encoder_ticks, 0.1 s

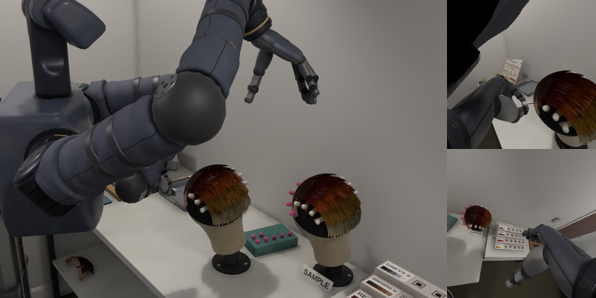R joints 130 40 -84 100 94 -97 60, 487 -149 618, 0 0 -100, 100 0 0, 96, tips 15 -12 123, 21 106 124, 4 106 125, -13 107 122, -28 104 102. L joints 103 -10 -127 133 104 -116 -118, 307 163 279, 55 39 -74, 10 -91 -40, 0, tips 16 -36 124, 16 -58 125, 7 -45 63, -10 -43 56, -22 -42 51. Torso joints 755. Base. Camera 189 -1001 849, 20 91 -36, 98 -21 3
3531,2499,1090,3182,3117,940,2736,96,15,-12,123,21,106,124,4,106,125,-13,107,122,-28,104,102,3219,1935,607,3559,3227,733,706,0,16,-36,124,16,-58,125,7,-45,63,-10,-43,56,-22,-42,51,755,0,0,2048

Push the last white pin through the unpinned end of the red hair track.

3531,2499,1090,3182,3116,940,2736,96,15,-12,123,21,106,124,4,106,125,-13,107,122,-28,104,102,3218,1938,602,3556,3220,734,701,0,18,-50,119,19,-46,121,7,-45,63,-10,-43,56,-22,-42,51,755,0,0,2048
